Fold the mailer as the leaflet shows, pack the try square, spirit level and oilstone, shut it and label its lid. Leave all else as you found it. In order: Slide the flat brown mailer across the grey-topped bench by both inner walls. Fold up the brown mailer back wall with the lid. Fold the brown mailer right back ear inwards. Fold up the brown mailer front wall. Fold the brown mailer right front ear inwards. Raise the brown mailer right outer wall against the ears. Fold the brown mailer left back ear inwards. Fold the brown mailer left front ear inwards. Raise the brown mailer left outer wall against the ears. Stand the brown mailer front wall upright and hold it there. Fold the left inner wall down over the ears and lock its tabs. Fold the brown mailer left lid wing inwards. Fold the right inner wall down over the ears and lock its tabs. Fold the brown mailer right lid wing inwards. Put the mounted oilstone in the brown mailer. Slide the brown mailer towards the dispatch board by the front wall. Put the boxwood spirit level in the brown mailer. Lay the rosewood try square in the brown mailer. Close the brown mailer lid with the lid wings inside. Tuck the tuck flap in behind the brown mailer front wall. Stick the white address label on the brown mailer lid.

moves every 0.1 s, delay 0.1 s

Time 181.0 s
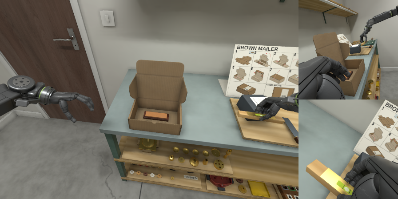C542 R603605343477597495513509599019t513524604i518555605m504555605r489553602l477553591e627547248 L438596335552579467419533452061t512497605i518424605m503424605r490423602l477422591e378563269 E507542

R434499502
R434499500
R434499498e488489526
R434499496e486488528
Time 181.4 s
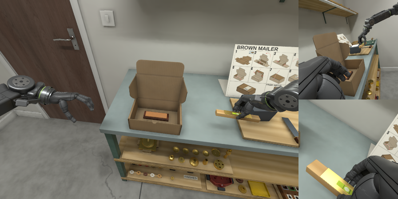C542 R583605343477597495513509599019t513524604i518555605m504555605r489553602l477553591e624544256 L438596335552579467419533452061t512497605i518424605m503424605r490423602l477422591e378563269 E507542

R434499495e483488531
R434500496e480490534
R434501498e476492538
R434502501e471492541
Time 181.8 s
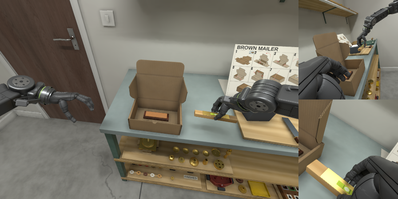C542 R558605342477597495513509599019t513524604i518555605m504555605r489553602l477553591e618540267 L438596335552579467419533452061t512497605i518424605m503424605r490423602l477422591e378563269 E507542

R435502504
R435502508
R436503510t498525490
R436504512e453500542
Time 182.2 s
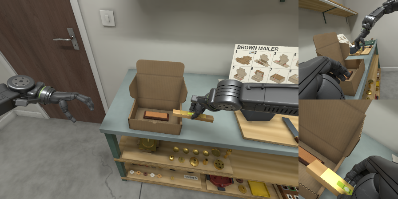C542 R539606344476597494513509599019t513524604i518555605m504555605r489553602l477553591e606539281 L438596335552579467419533452061t512497605i518424605m503424605r490423602l477422591e378563269 E507542

R436505512e451502539
R439506514e448504536
R444509515e450508531
R453512516
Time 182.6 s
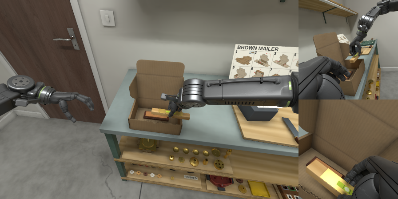C542 R517608349477597494513509599019t513524604i518555605m504555605r489553602l477553591e589540294 L438596335552579467419533452061t512497605i518424605m503424605r490423602l477422591e378563269 E507542

R465515516
R478513513
R490508508
hold
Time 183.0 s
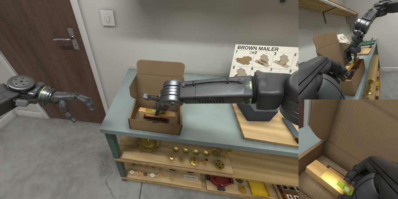C542 R507613354476597494513509599019t513524604i518555605m504555605r489553602l477553591e579544299 L438596335552579467419533452061t512497605i518424605m503424605r490423602l477422591e379563268 E507542

hold
R501499499
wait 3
R502499499
R503499499
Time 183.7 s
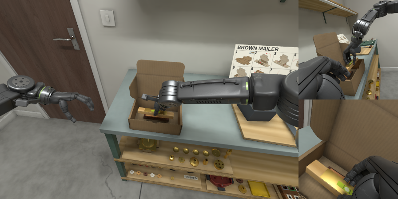C542 R507613354476597495513509599019t513524604i518555605m504555605r489553602l477553591e579544299 L438596335552579467419533452061t512497605i518424605m503424605r490423602l477422591e378563269 E507542

hold
hold
Rt498524491
hold
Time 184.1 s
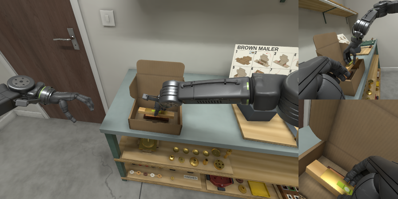C542 R508613354476597495513509599019t513524604i518555605m504555605r489553602l477553591e579544299 L438596335552579467419533452061t512497605i518424605m503424605r490423602l477422591e378563269 E507542

hold
R501511498500498500500
R500524499500495500500
R500535499500494500500e495520504
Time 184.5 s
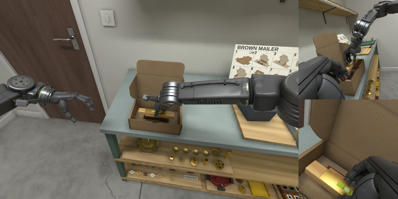C542 R508618354476597494510509599019t512523604i518555605m504555605r489553602l477553591e579546299 L438596335552579467419533452061t512497605i518424605m503424605r490423602l477422591e378563269 E507542

R500537499500495500500
R500534498
R501529498
R501523498
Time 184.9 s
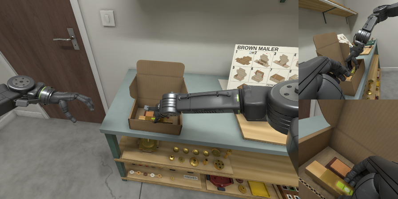C542 R507629354477597493506509599019t512523604i518555605m504555605r489553602l477553591e577553300 L438596335552579467419533452061t512497605i518424605m503424605r490423602l477422591e378563269 E507542

R501518499501500500500
R501511499
Rt499518494i500490497m500496499r501495498
Rt500506498i500497499m500499499r500498499
